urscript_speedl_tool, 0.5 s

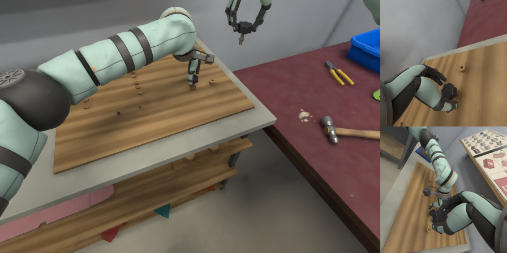R 122 165 420, 0 100 0, -99 0 15, 27, tips 12 19 104, 18 58 105, 3 59 105. L 10 342 480, 0 100 0, -27 0 -96, 50, tips 13 -8 104, 18 -71 105, 3 -70 105. Base. Head 0 34. Camera 401, 0 78 62, 100 0 0

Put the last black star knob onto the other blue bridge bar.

speedl(in_tool([0.000, 0.000, 0.000, 0.00, 0.00, 0.00]), a=5) # right
rq_move(217) # right
set_thumb([0.002, 0.002, 0.000]) # right
set_index([-0.001, 0.002, 0.001]) # right
set_middle([0.002, -0.003, -0.002]) # right
speedl(in_tool([-0.001, 0.001, 0.008, 0.00, 0.00, 0.00]), a=5) # left
rq_move(110) # left
set_thumb([0.000, -0.008, 0.000]) # left
set_index([0.000, 0.006, 0.001]) # left
set_middle([0.000, 0.004, 0.000]) # left
set_base([0.000, 0.000, 0.000])
set_head([0.00, 0.00])
